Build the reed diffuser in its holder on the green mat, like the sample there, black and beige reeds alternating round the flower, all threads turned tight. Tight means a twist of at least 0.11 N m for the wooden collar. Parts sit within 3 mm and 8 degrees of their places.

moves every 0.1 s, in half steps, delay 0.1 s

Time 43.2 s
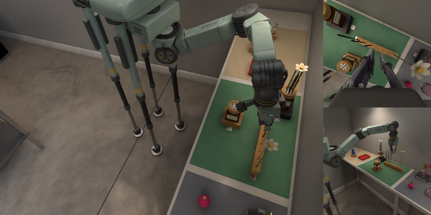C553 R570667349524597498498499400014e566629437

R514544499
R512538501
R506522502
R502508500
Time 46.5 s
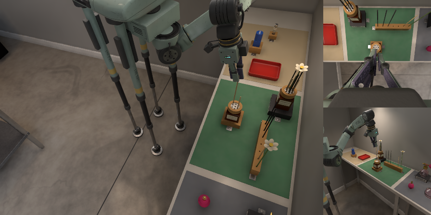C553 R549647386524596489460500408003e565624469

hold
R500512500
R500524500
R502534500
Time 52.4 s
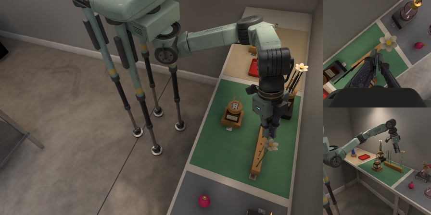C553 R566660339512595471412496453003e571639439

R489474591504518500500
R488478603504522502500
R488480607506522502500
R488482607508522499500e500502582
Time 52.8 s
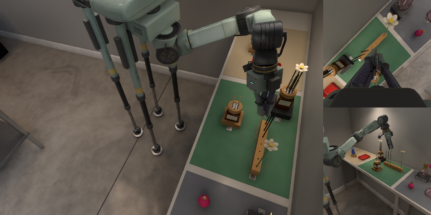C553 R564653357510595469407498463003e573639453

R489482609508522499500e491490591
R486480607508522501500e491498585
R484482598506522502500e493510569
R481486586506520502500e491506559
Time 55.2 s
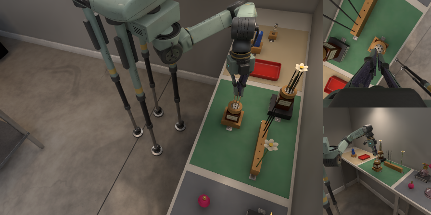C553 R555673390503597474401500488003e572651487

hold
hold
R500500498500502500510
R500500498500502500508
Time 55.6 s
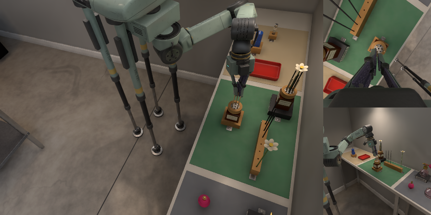C553 R555673390503597474401500489006e572651487

hold
hold
hold
hold
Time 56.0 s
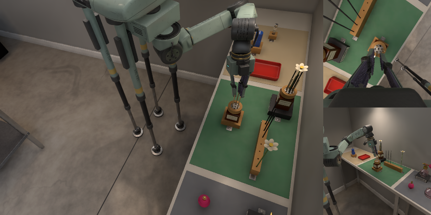C553 R555673390503597474401500489014e572651486

R500476500500494500500
R500452500500490502500
R502428500502486502500
R506424494502482500500
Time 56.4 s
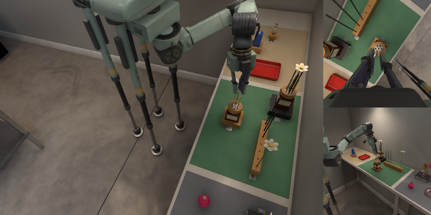C553 R555667390503597475401499484014e571648486

R516440473502472500500
R528468450502462502500
R542494424502452502500e492446444
R553510410500446502500
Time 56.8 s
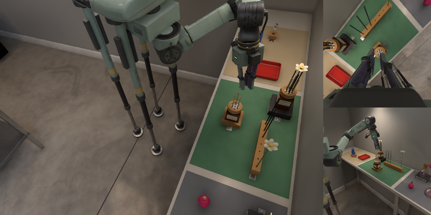C553 R559656383508597478407499463014e570636479

R559518403500442502500
R559522403500442500500e502488404
R550530418502452500500e509512411
R539538435500464500500e511522431
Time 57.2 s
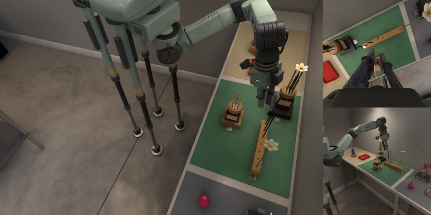C553 R571660364514598483429498430014e569629462

R527542462500480500500
R515538483
R506524496
R502510500
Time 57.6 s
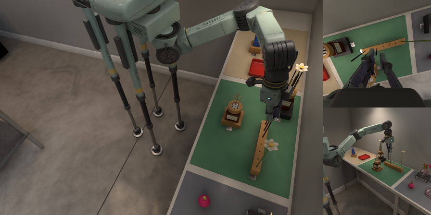C553 R576668357515598486438499422014e571633452

R500502500
hold
R500500500500500500486
hold
hold
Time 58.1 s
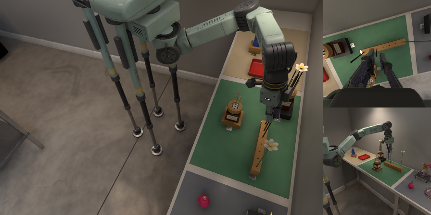C553 R576668357515598486438498422014e571634452

hold
hold
hold
hold
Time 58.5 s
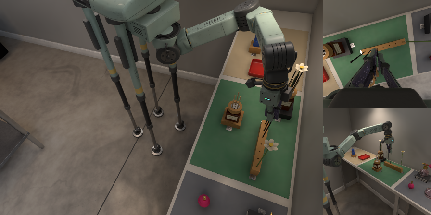C553 R576668357515598486438498422003e571633453

hold
R500498500
R500480500
R500458500
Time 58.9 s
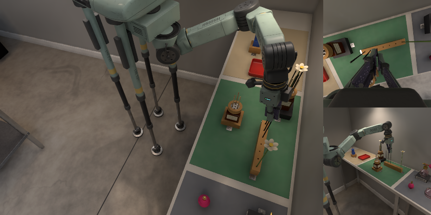C553 R576668357515598486438498422003e571633452

R500436500
R500424502
R491424511500496498500
R480430522500492498500
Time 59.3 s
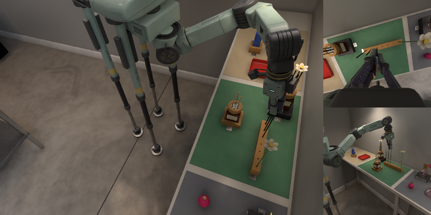C553 R576656357515598486438498422003e568628451

R463442539500488498500
R448452554500482500500
R441462563502480500500
R437466565502480500500
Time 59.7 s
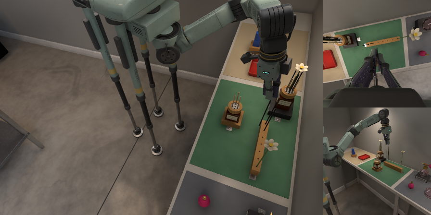C553 R569644365518597487445499417003e564621455

R437478567502480500500
R441488563502484502500
R450498554502488502500
R463502541502490502500
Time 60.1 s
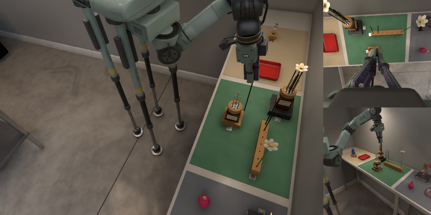C553 R556638378520597489456499410003e561616465

R480504524
R493502509
hold
hold
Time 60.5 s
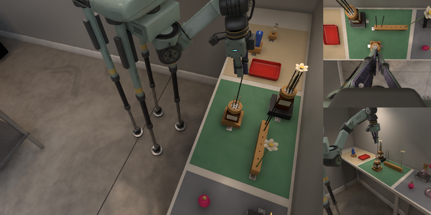C553 R551639384520598491460500408003e560615469

hold
R500510500
R500520500
R500528500
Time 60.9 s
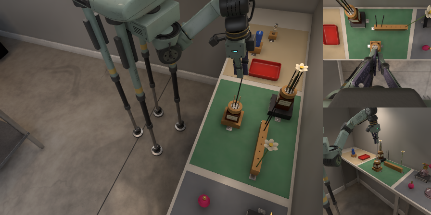C553 R551640383520598491460500408003e560616469

R500534500
R500538500
R500544500
R500556500
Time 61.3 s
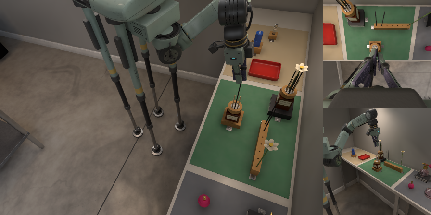C553 R551648383520598491460500408003e562619470

R500568500e511522513
R500570500
R500562500
R500544500
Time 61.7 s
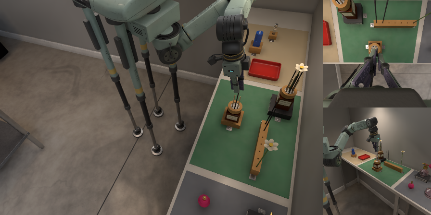C553 R551660383520598491460500408003e564623472

R500530502
R500514500
hold
R500500500
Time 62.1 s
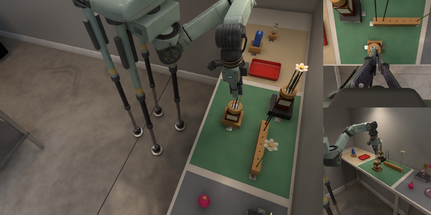C553 R551666383520598491460500408003e566626473

hold
R500500500500500500510
R500500500500500500508
hold
hold
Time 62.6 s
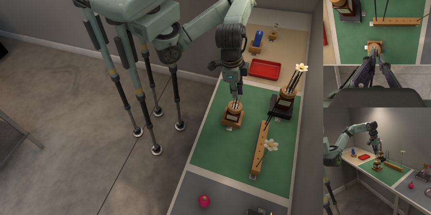C553 R551666383520598491460500408012e566626473

hold
hold
hold
hold
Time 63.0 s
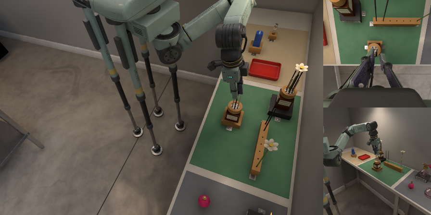C553 R551666383520598491460500408014e566626473

R500496500
R504480500500502500500
R512460497500508500500
R539452491500524500500
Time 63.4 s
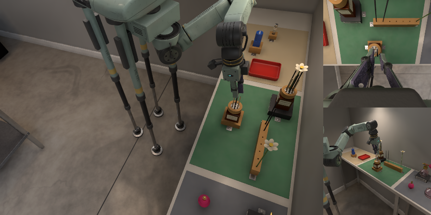C553 R551663383520598491459500409014e565625473

R567456483500542500500
R590464477498556502500
R598470474498564500500
R594480474498560500500
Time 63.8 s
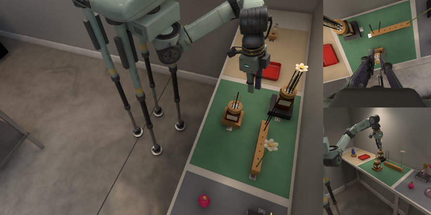C553 R566654380515598485433498426014e568630471

R582494477500552498500
R561518479500534498500
R533540483500516498500
R515554485500506498500
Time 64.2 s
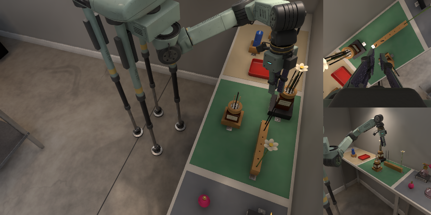C553 R581655376509598481413498450014e572637467

R509556485
R505552488
R505542490
R502524496
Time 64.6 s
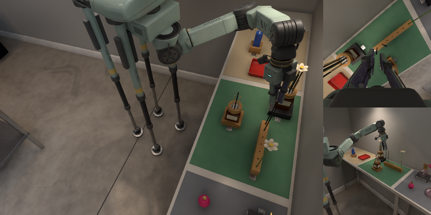C553 R582666373509598480413499452014e574643467

R500508500498500500500
R500500500
hold
hold
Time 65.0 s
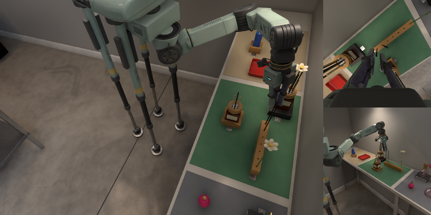C553 R583668372509597480413498452014e575645467

hold
R500500500500500500486
hold
hold
hold
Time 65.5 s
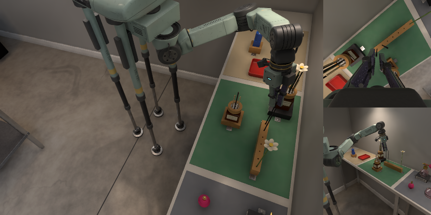C553 R583668372509597480413498452004e575645467

hold
hold
hold
hold
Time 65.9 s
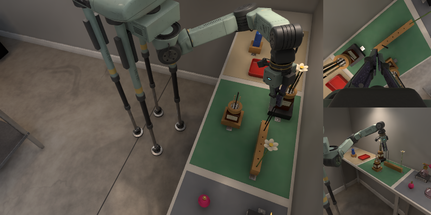C553 R583668372509597480413498452003e575645467

R500486500
R500464500
R500438500
R500420502
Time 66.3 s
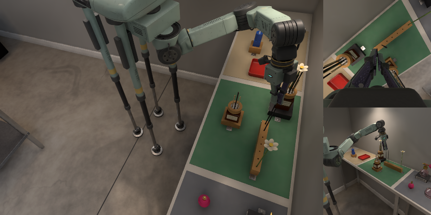C553 R583663372509597480413498452003e574644467

R491416507500506500500
R473424516500514500500
R454436528500522498500
R437444537500530498500
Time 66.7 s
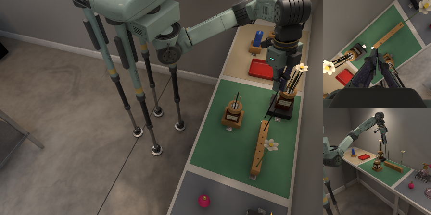C553 R579647375508597479410498457003e572635464

R425458544502536498500
R421468546502536500500
R427482546502530500500
R437494539500524500500
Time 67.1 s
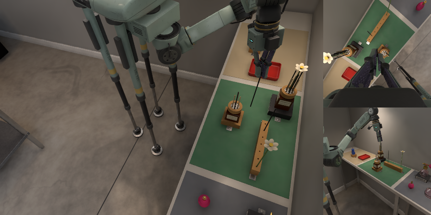C553 R564639383505597477402500480003e570633469

R458502525500514502500e499504518
R479504512502506502500
R494502502502502502500
hold
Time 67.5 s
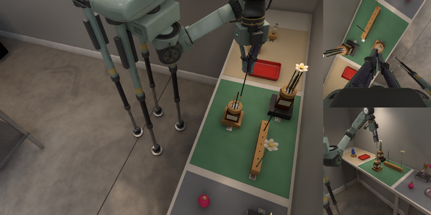C553 R557638388503597478401500488003e570633472

hold
R500504500
R500508498
R500510498
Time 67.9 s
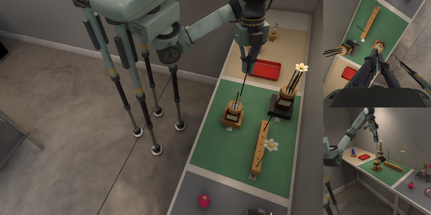C553 R557639388503597478401500489003e570634472

R500510500
R500512500
R500512500
R500512500
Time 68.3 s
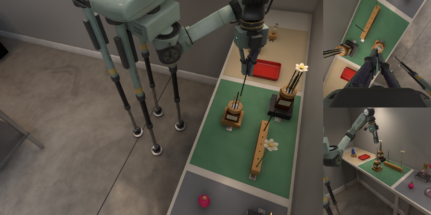C553 R557641388503597478401500489003e570635472

R500512502
R500512502
R500512500
R500510500
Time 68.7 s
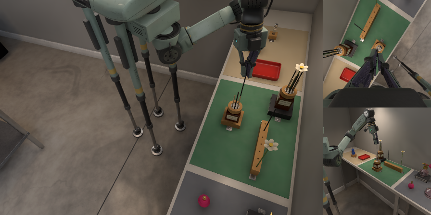C553 R557644388503597478401500489003e571636473

R500510500
R500512500
R500512500
R500512500
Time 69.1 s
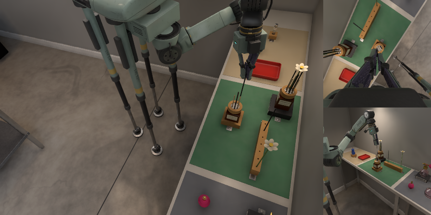C553 R557646388503597478401500489003e571638474

R500510500
R500508500
R500504500
hold
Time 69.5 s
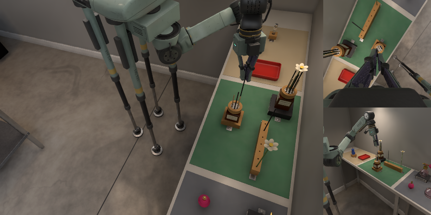C553 R557648388503597478401500489003e572639474

hold
hold
R500524500e495498518
R500550500e493500535
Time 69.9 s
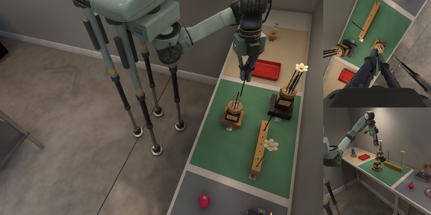C553 R557648388503597478401500489003e572639474

R502570500e499518534
R502574500e506534526
R502560500
R500538500
